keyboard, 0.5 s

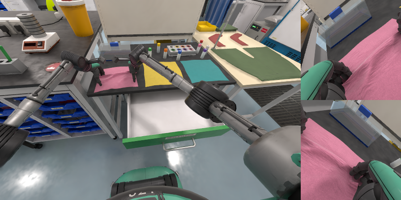R -104 414 530, -5 100 0, -28 -1 96, 78, tips 15 1 124, 22 94 125, 4 93 125, -13 93 121, -27 91 108. L -295 414 494, 5 100 2, 13 2 -99, 77, tips 15 -1 124, 21 -93 125, 4 -93 126, -12 -93 122, -27 -92 108. Base. Head -8 42. Camera 1250, 2 78 62, 100 -2 0

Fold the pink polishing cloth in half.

R> r12 w1 x2 index 0 1 0 middle 0 -2 0 L> r12 x1 thumb 1 -1 0 middle 0 -1 -1
